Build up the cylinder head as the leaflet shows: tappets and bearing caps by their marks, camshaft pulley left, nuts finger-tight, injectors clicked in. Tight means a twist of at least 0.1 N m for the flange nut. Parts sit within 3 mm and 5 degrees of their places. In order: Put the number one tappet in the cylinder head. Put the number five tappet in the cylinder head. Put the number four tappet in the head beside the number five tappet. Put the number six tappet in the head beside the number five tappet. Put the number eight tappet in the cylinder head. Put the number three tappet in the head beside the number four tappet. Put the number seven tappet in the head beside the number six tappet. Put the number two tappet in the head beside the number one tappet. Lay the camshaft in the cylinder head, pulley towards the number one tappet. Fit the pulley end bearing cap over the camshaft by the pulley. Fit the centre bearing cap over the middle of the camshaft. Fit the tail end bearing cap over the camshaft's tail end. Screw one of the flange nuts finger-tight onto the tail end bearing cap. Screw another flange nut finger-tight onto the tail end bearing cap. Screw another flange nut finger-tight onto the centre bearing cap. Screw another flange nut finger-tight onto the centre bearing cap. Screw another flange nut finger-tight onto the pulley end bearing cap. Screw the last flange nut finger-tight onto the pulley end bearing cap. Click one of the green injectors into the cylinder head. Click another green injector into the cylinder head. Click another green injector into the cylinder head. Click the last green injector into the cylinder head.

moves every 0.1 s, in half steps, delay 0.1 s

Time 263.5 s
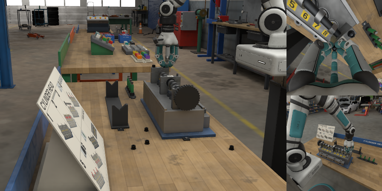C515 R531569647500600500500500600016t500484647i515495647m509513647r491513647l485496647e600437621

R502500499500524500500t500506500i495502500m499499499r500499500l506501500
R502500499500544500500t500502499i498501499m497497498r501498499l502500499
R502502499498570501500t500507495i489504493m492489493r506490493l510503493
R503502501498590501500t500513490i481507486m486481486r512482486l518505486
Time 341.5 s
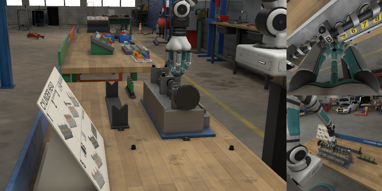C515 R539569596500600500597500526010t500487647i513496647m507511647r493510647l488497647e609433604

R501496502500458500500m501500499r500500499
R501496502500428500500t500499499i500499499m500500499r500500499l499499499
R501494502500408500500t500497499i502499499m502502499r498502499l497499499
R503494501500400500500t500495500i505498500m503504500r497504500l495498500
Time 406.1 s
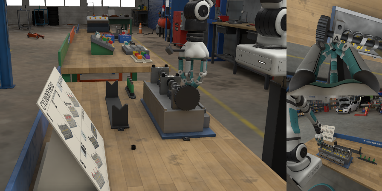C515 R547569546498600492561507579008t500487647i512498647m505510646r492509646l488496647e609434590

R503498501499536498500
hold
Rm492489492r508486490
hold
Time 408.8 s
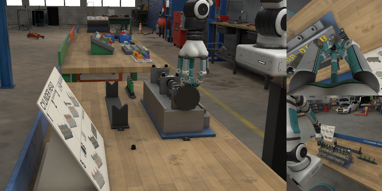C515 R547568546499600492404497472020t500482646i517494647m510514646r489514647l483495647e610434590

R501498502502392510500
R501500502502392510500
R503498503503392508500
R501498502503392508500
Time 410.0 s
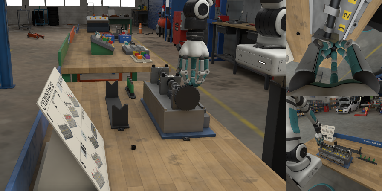C515 R547568546498600493590498457020t500482646i517494647m510514646r489514647l483495647e609434590

hold
R501502502500498500500t500501500i499500500r501499500l501500500
R501504502t500504500i496502500m498497500r503496500l504501500
R501504502t500505500i495502500m497497500l505502500
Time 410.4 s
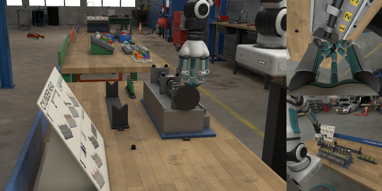C515 R547568546499600493592498460020t500482646i517494647m510514646r489514647l483494647e609434590

R501502502498506501500t500505500i495502500m497496500r503496500l505502500
R501500502498522501500t500499500i495502500m497496500r504495500l505502500
R503498503499542498500t500499500i500500499m497496500r501499500
R503500501500570494500t500506497i492503495m495494496r505492495l509502495
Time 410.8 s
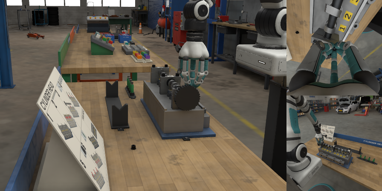C515 R547569546498600492589498454012t500486647i513496647m508511647r492511648l487496648e609434590

R501500502499592492500t500513494i485505490m491488490r510486489l516505489
R501500502497602492500t500514492i482506488m489486487r511484487l519506486
R501498504497604492500t500515491i479507486m487484486r512482485l522506485
R501498504497604492500t500515491i479507486m487484486r512481485l522505485
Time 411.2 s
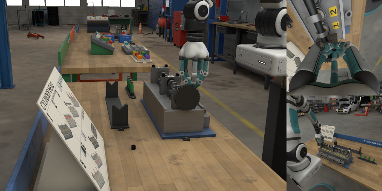C515 R547569546499600493554495416009t500487646i512496646m508509646r494510647l488497647e609435589

R503498501499604492500
R503496501499606492500i480507486m486485486
R503498501497606491500
R503498503497604492500
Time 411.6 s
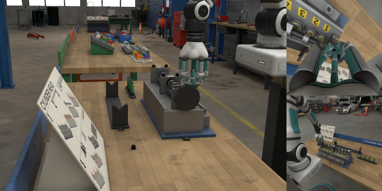C515 R547569546498600493470493405008t500488646i511496646m508509646r495510646l488498646e609435589

R503498503497604492500
R503498501497606492500r510480485l522502486
R503498501497606491500
R503498501497604491500i480509486m484486486r509479485l522500486
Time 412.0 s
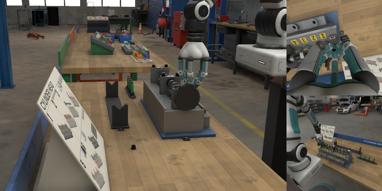C515 R547570546498600493412495453008t500488646i511495646m509508646r496511646l488499646e609434589

R503498501497604492500i481511486m482488486r507478485
R503498501497602492500i482513486
R503496501497590492500t500515491i482514486m480490487r505477485l521500487
R501496502498568494500i483516486l521497488
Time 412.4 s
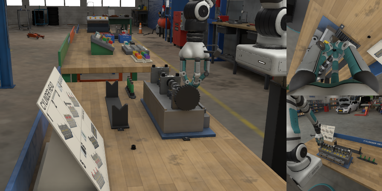C515 R547570546498600493404500527009t500488646i509492645m511507646r497512646l488500645e609435589

R501498504499536498500t500513492i485516488m481491488r503478487l521494489
Rt500515491i483512487m484489488r504476486l524493487
R505498502t500516490i482508487m485489488r504477485
Rr503476485l524493486
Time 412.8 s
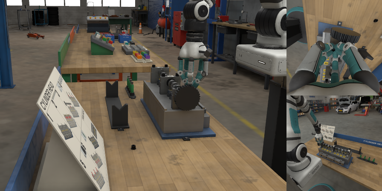C515 R547569546498600493417502556007t500488646i511499645m506508645r497511646l487501646e609435589

Rt500510495i489505493m491493494r502485492l514500493
R505496502t500502499i498501499m498499499r500497499l503499499
Rt500499500i501500500m500501500r500501500l499500500
R503496503
R503494503t500499499i501500499m500500499r499500499
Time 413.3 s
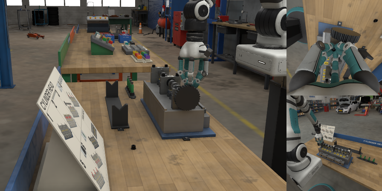C515 R547569546498600493417502556011t500486647i512499646m508510646r497513647l485502647e609434589

Rt500499499m500500499l499498499
Rt500496499i503499499m502503499r497502499l496497499
R501496504t500495501i505497501m503505500r494504500l495495500
Rt500496501r492503500l496495501
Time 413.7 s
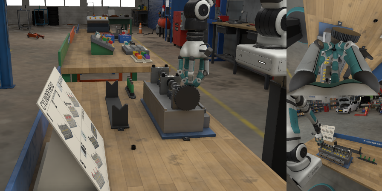C515 R547569546498600493417503556015t500484646i514498645m509512645r495514646l483500645e609434590

R501496502i503497501m502503501r495502501l499496501
Rr498500501
hold
Rr500499500l500499500
Rt500503500i498500501m499499501r501498500l503500500
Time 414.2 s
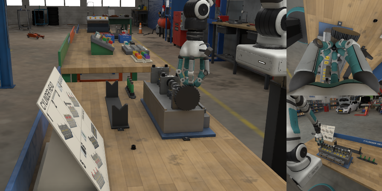C515 R547568546498600493417503556023t500481647i518495646m511515646r489516647l481495647e609434590

R503502503500498500500t500505500i496501501m498497501r503495500l505501500
R503506503t500505500
Rt500505500i494502500m497495500r503495500l505501500
R501500502497510499500t500505500i494502500m497495500r503495500l505501500
R501498502499528498500t500503500i494502499m496495499r500499499l505501500
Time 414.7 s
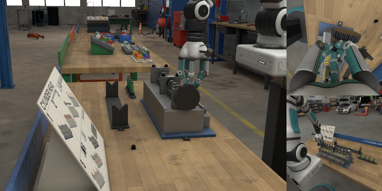C515 R547569546498600493416503555014t500486647i514496647m509513647r491512647l486496647e609434589

R501500502499550496500t500502499i496501498m498497498r503496498l503501499
R501500502498574494500t500509494i487504491m492490492r508488492l512503492
R501500502497592492500t500515491i479507485m487483486r513481486l520505486
R501500502499600492500t500517489i476510482m483481483r514478483l524506483
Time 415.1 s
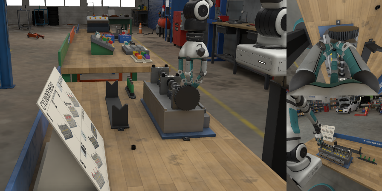C515 R547569546499600492441505580011t500488647i511495647m509510647r493512647l488497647e609434589

R501498502499600492500i477511483m482483483r512477482l522504485
R501498502498600494500i478513483m480485484r509474483l522501486
R501498502498598494500i478514482m479487484r506472482l522497486
R504498501498588494500t500517489i480512484m481489486r504471482l525494485
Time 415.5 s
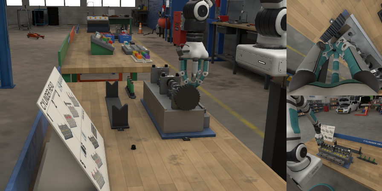C515 R547569546499600493510507599009t500488646i510495646m509506645r498515647l487502646e609435589

R504498501496568495500i481513485m481491487r501470483l526491484
R504496501497536499500i483515485m480493488r498469483l527487484
Rt501517489i484517486m479494489r496469484l527484485
Rt501517489i485518486m478496489r495469484l528482484
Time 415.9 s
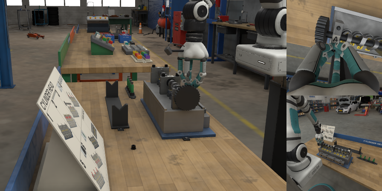C515 R547570546499600493555507583009t500488646i507493645m510503644r503515645l487505645e609435589

hold
Rt501511494i488507492m489494494r501483491l519493491
Rt500502499i497500499m500498499r502498499l504500499
R503496497t500501500i499497500m503498500r502502500l500502500
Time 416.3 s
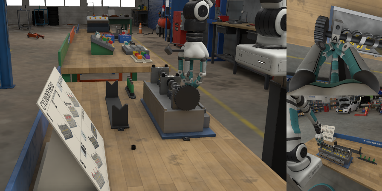C515 R547570547498600493556507583006t500487647i510498646m506506645r497510646l486501646e609435589

R503494497t500500499i499497499m503499499r501502500l500501499
Rt500500499i499497499m502499499r500502500l500500499
R502494499t500499499i499497498r499501499l499499499
Rt500496500i501497499m502501499r497503500l496498500
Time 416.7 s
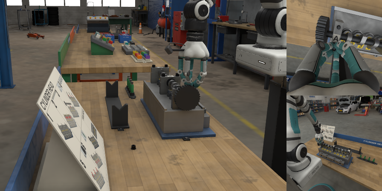C515 R547569546498600493556507583012t500486647i512495647m511507646r499514646l486503646e609434590

R503494501t500495500i506497499m502506500r492504500l495495501
Ri506499500m501508500r491503500l496494501
Ri505501501m499508501r493501501l498494501
Rr496499501
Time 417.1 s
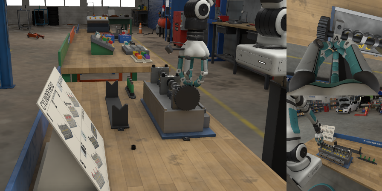C515 R547568546498600493556507583020t500481647i516492645m513511645r493517646l482499646e610434590

Rm499502501
Rl500499500
R501490502500498500500t500497500i503500500m501502501r498502500l498498500
R501472502500492500500t500493500i506499500m503505500r496505500l494497500
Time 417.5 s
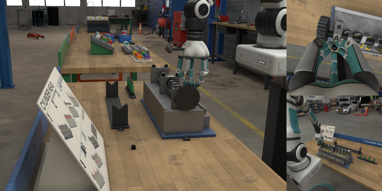C515 R547568546498600493556507583023t500481647i518494647m512516646r489516647l481495647e610434590

R492456495500482500500t500492500i508498500m504507500r495507500l492497500
R472450482501464502500r496505500
R452460468501446504500
R432484454504428505500
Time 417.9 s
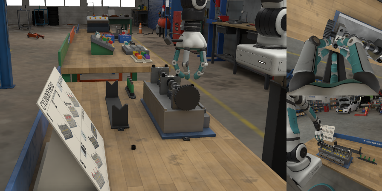C515 R543559543499600493538507592038t500473647i526492647m515522646r484522646l474492646e611433591

R424504449504418505500
R427514450504414505500
R433516456502412506500
R438516459502412506500
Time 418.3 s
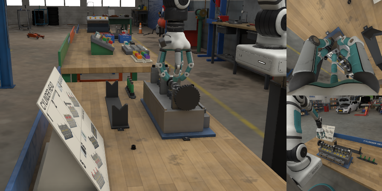C515 R529560533499600495487505599040t500472647i527492647m516523646r484523647l473492647e600440583

R440518458501412504500
R441522460501412504500
R441528462501414504500
R446534462501414504500
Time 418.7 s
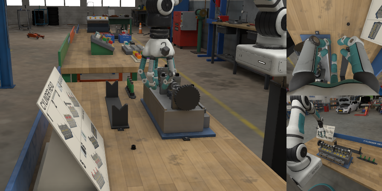C515 R514565523500600497423502564040t500472647i527492647m516523646r484523647l473492647e588450575

R448540463501412504500
R452550468501412504500
R456562471501412504500
R461574476503412501500
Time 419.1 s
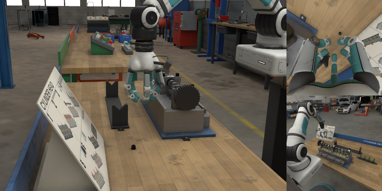C515 R504574516500600498401500513040t500472647i527492647m516523646r484523647l473492647e578463568

R469584479503418501500
R480588486501428502500
R491580493501444502500
R497558499501466502500
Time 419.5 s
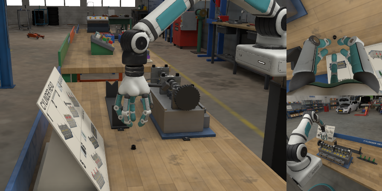C515 R496594511500600500414500450040t500472647i527492647m516523646r484523647l473492647e570479562

R501536502498486501500
R501514502498496501500
hold
R503496501
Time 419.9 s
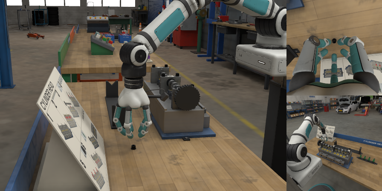C515 R496601510500600500420500440040t500472647i527492647m516523646r484523647l473492647e568486560

hold
hold
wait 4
R501512502t500503500i498501500m499498500r501498500l502500500
R501528502t500505500i495501500m498496500r503496500l505501500
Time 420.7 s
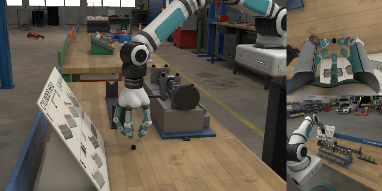C515 R496601510500600500419500441040t500472647i527492647m516523646r484523647l473492647e568485560

R501534504t500505500
R501530504t500505500i495501500m497496500r503496500l505502500
R501526502t500505500i495502500m497496500r503496500l505502500
R503524501t500505500i495502500m497496500r503496500l505502500
